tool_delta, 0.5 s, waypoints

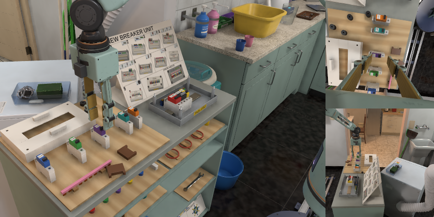R -170 547 759, 2 100 1, 76 -1 -66, 62. Base. Camera 1511, 3 55 83, 100 -6 0

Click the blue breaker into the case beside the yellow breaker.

R307484509501498500500 B500500500
